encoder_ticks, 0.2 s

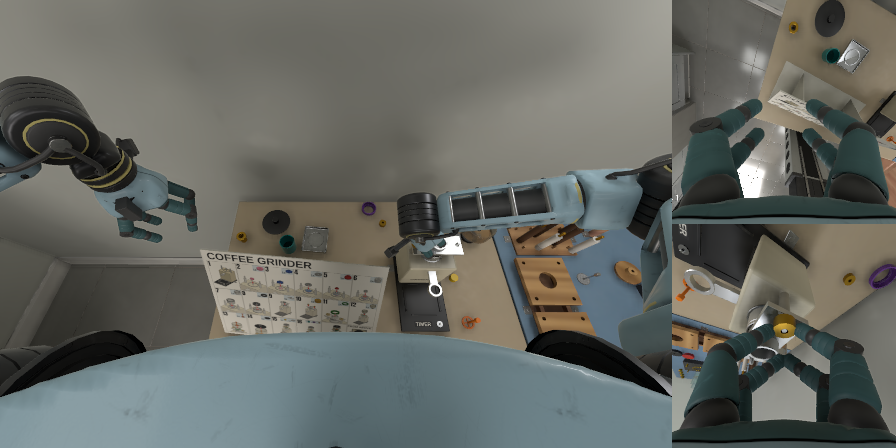R joints 80 46 -115 124 -131 89 -124, 377 -220 960, 23 -37 -90, 84 54 0, 17, tips 18 -16 130, 19 18 131, -19 5 127, -19 -5 127. L joints 98 88 -95 137 -87 92 -21, 331 297 1125, 0 0 -100, 35 -94 0, 44, tips 19 30 131, 19 -30 131, -19 -31 131, -19 30 131. Torso joints 843. Base. Head 0 62. Camera 117 0 1524, 47 0 -88, 0 -100 0
2958,2566,738,3461,559,3065,636,17,18,-16,130,19,18,131,-19,5,127,-19,-5,127,3162,3045,972,3605,1054,3094,1814,44,19,30,131,19,-30,131,-19,-31,131,-19,30,131,843,0,0,2048,2047,2752

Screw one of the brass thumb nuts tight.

2955,2561,745,3454,571,3073,652,2,18,14,114,19,-24,103,-19,-24,105,-19,24,105,3161,3045,971,3604,1053,3094,1814,45,19,31,131,19,-31,131,-19,-31,131,-19,31,131,843,0,0,2048,2046,2752
